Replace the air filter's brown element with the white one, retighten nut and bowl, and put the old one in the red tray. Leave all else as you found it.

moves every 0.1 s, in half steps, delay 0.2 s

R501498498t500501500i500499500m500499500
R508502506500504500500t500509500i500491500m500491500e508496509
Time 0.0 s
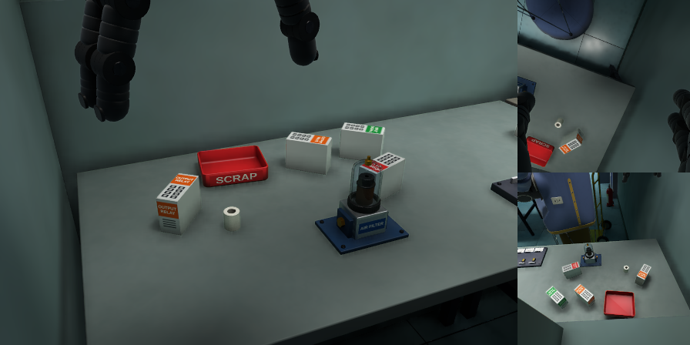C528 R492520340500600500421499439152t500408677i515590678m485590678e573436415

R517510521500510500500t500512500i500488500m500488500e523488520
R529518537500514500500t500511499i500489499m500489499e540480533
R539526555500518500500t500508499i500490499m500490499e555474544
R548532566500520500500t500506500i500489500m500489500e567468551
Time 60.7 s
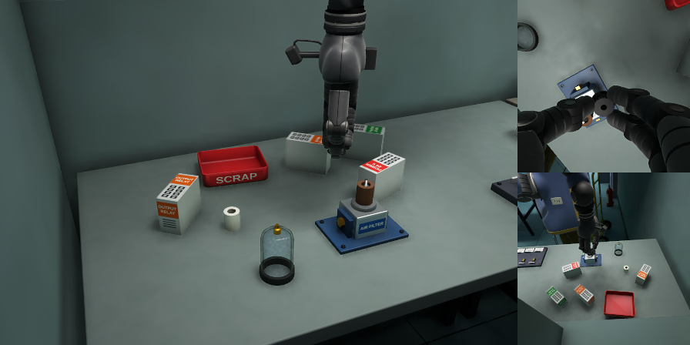C528 R530577427500600500523500597013t500479676i515513678m485515678e619447474

R461508531502536501500t500511496i500490496m500489495e480520507
R463514529502536501500t500508497i500492497m500491496
R465522526500534500500t500509497i500491497m500490496
R467530523500534500500t500508498i500492497
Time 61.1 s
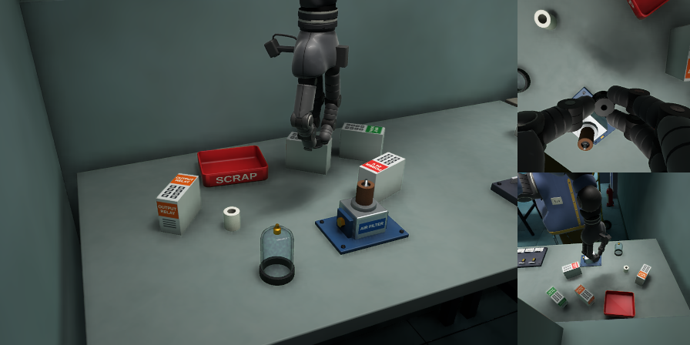C528 R521578434500600500548500588012t500479676i515513678m485515678e615450474

R474540518502536501500t500509497i500491496
R480544513502536501500
R487546510502534501500
R491546506503534500500t500511496i500491496m500489496
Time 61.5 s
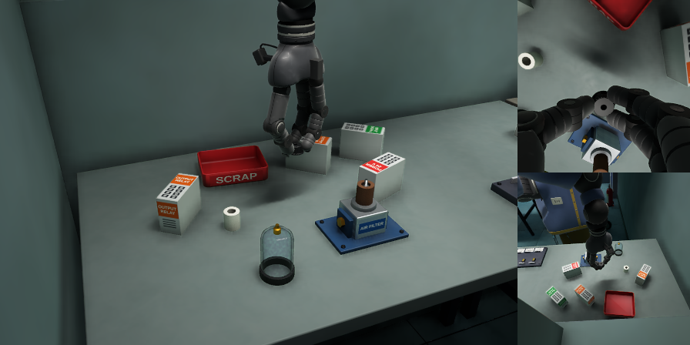C528 R514585440501600499569500572013t500478676i515513678m485514678e609457477

R493544502502532501500t500513495i500489495m500488495
R496542499502528501500m500487495e485534513
R500538497502518501500t500513495e487528510
R500536497502508501500e488526509
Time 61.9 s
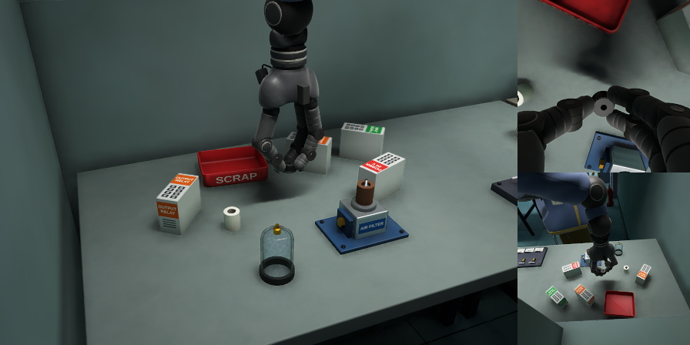C528 R512595442501600500585500552012t500479676i515513678m485514678e605466481

R500532497
R500528497
R500524497
R500520497
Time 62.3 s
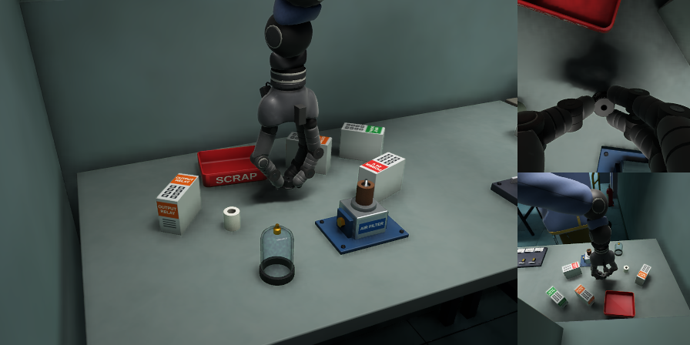C528 R512603442500600500589500545012t500479676i515513678m485514678e602471482

R500516497
R501512498
R501508498
R500506497
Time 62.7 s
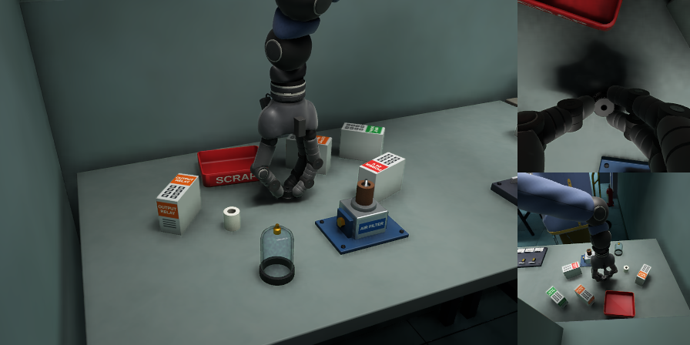C528 R512608442500600500589500545012t500479676i515513678m485514678e601474483

hold
hold
hold
hold
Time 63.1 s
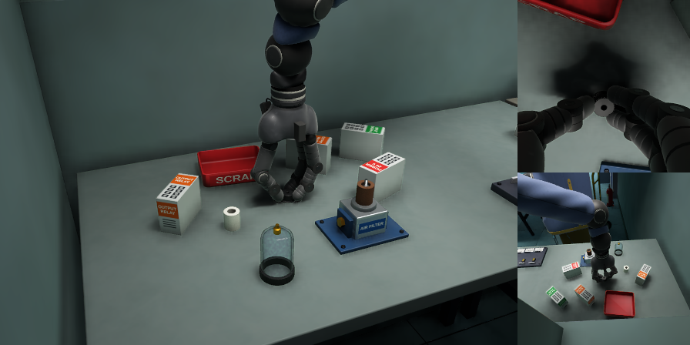C528 R512610442500600500589500545012t500479676i515513678m485514678e600475484

R500502497
R500504497
R500498497
hold
